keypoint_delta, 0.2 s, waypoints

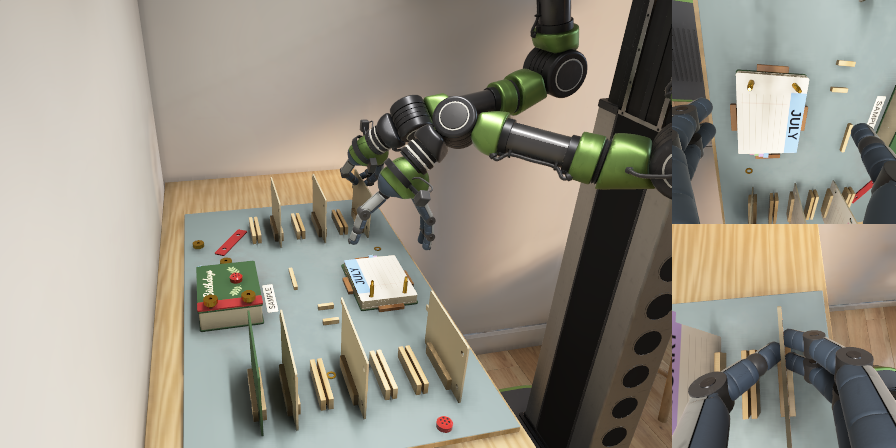R 63 550 1232, -12 83 55, 97 0 23, 0, tips 0 -9 144, 12 6 146, -12 6 146. L 107 515 896, -15 99 -5, -96 -15 -22, 120, tips 0 69 145, 12 -68 147, -12 -68 146. Base. Camera 1484, 1 48 88, 100 -1 0

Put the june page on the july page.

R500481500t500516491i500487494m500487494 L500500500505500501496499499t500500500i500501500m500500500 B500500500
